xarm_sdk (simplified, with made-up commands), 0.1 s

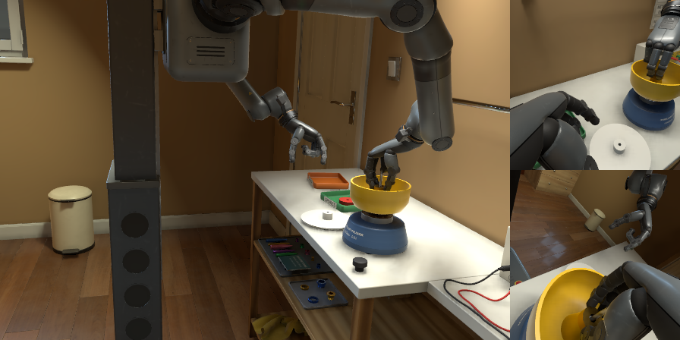R 496 -64 922, 1 1 -100, -38 93 0, 22, tips 16 26 123, 25 66 125, 6 64 125, -14 42 56. L 388 191 929, -15 -52 -84, -98 17 7, 51, tips 17 0 124, 28 -92 125, 6 -44 75, -13 -41 66. Base. Camera -82 -1092 1248, 23 94 -25, 97 -22 3
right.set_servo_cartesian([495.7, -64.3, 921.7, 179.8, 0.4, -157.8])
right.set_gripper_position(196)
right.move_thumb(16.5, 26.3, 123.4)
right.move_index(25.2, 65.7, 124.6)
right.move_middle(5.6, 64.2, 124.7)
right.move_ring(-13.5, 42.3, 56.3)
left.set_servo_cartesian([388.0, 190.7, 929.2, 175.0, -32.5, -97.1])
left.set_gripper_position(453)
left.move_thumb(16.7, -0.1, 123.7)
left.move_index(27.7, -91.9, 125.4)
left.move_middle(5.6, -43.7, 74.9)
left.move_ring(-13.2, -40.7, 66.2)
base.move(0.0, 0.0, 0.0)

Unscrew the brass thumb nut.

right.set_servo_cartesian([496.8, -63.9, 923.6, 180.3, 0.3, -130.2])
right.set_gripper_position(64)
right.move_thumb(20.7, 61.3, 109.3)
right.move_index(24.3, 48.1, 118.6)
right.move_middle(5.6, 46.3, 116.4)
right.move_ring(-13.4, 42.4, 56.2)
left.set_servo_cartesian([388.1, 190.9, 929.1, 175.0, -32.6, -97.1])
left.move_thumb(16.9, -0.2, 123.7)
left.move_index(28.3, -92.0, 125.4)
left.move_middle(5.6, -43.7, 75.0)
left.move_ring(-13.3, -40.7, 66.3)
